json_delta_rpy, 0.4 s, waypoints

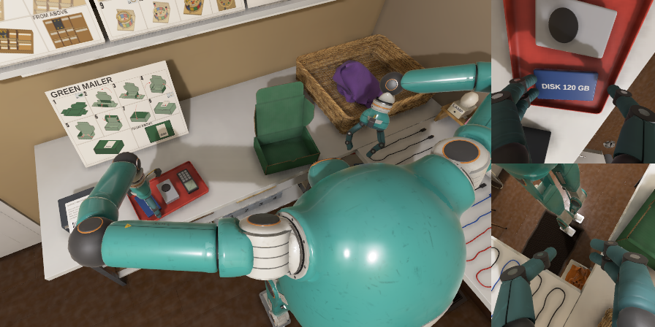R 285 -262 145, -32 37 -87, 81 58 -5, 51, tips 0 -35 146, 12 34 146, -12 33 146. L 414 483 31, -1 0 -100, -94 -35 1, 107, tips 0 62 145, 12 -62 146, -12 -61 146. Base. Camera -119 346 936, 52 -22 -83, -37 -93 2

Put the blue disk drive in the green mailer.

{"right": {"position": {"x": 0.5, "y": 0.4, "z": 1.2}, "rotation": {"roll": 0.0, "pitch": -0.1, "yaw": 0.0}, "thumb": {"thumb_x": 0.0, "thumb_y": -0.1, "thumb_z": 0.0}, "index": {"index_x": 0.0, "index_y": 0.1, "index_z": -0.1}, "middle": {"middle_x": 0.0, "middle_y": 0.0, "middle_z": -0.1}}, "left": {"position": {"x": 14.9, "y": 3.3, "z": 0.6}, "rotation": {"roll": -0.3, "pitch": 0.2, "yaw": -0.5}, "grip": 0.84, "thumb": {"thumb_x": 0.0, "thumb_y": 0.3, "thumb_z": 0.6}, "index": {"index_x": 0.0, "index_y": 0.3, "index_z": 1.1}, "middle": {"middle_x": 0.0, "middle_y": -0.1, "middle_z": 1.2}}}
